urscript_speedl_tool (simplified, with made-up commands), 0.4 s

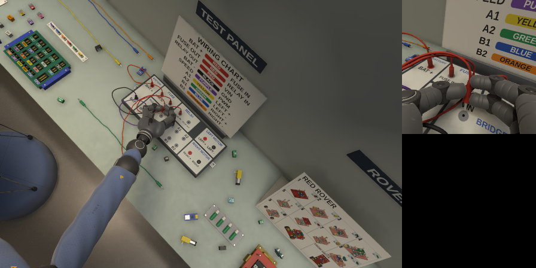R 19 1195 486, 37 42 83, 92 -8 -37, 4, tips 0 -15 158, 15 11 160, -15 11 160. Base. Camera 1277, 14 94 30, 99 -15 0

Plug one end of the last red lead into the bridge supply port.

speedl(in_tool([-0.004, 0.000, 0.003, 0.01, 0.00, 0.02]), a=5)
rq_move(255)
set_thumb([0.000, 0.000, 0.000])
set_index([0.000, 0.000, 0.000])
set_middle([0.000, 0.000, 0.000])
set_base([0.000, 0.000, 0.000])
